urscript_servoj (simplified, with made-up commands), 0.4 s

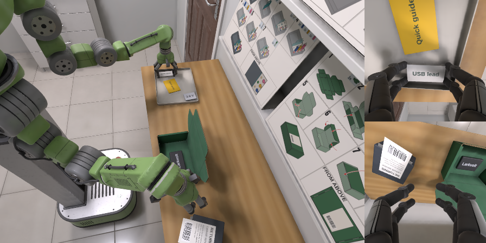R joints 34 -10 70 71 78 -148 -64, 503 -399 192, 40 7 -92, -17 98 0, 44, tips 18 -30 147, 18 30 147, -18 30 147, -18 -31 147. L joints 20 0 69 28 41 -120 20, 531 357 19, 0 0 -100, -100 1 0, 75, tips 18 47 147, 18 -44 147, -18 -44 147, -18 46 147. Torso joints 639. Base. Camera 400 -594 862, 15 57 -81, 98 -20 4
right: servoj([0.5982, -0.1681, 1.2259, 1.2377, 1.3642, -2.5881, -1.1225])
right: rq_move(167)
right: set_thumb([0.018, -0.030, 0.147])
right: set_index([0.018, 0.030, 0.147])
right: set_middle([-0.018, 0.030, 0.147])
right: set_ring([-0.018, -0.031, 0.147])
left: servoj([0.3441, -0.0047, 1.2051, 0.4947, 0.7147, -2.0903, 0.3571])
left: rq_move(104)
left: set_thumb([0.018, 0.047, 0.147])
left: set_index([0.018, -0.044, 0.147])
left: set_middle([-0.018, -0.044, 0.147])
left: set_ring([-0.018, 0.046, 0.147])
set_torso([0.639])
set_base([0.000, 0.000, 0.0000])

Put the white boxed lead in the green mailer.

right: set_ring([-0.018, -0.030, 0.147])
left: servoj([0.3444, -0.0130, 1.3222, 0.4590, 0.7829, -2.2050, 0.4253])
left: rq_move(134)
left: set_thumb([0.018, 0.035, 0.146])
left: set_index([0.018, -0.023, 0.145])
left: set_middle([-0.018, -0.024, 0.144])
left: set_ring([-0.018, 0.023, 0.144])
set_base([0.000, 0.000, 0.0002])
